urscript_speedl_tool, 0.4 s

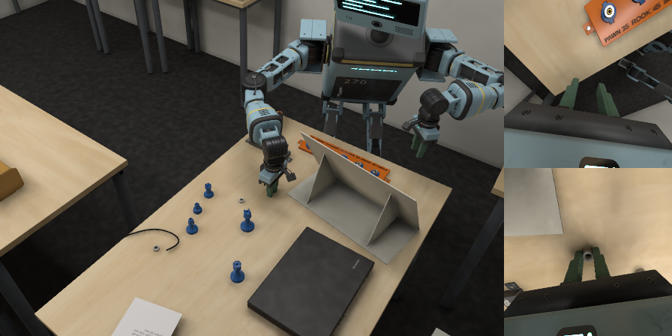R 77 1146 1086, 0 100 0, -57 0 -82, 20. L 595 1034 1185, 0 100 0, -15 0 99, 34. Base. Camera 1898, 0 69 73, 100 0 0

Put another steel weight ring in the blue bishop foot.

speedl(in_tool([-0.001, -0.001, -0.032, 0.00, 0.00, 0.00]), a=5) # right
rq_move(255) # right
speedl(in_tool([0.000, 0.000, 0.000, 0.00, 0.00, 0.00]), a=5) # left
rq_move(175) # left
set_base([0.000, 0.000, 0.000])
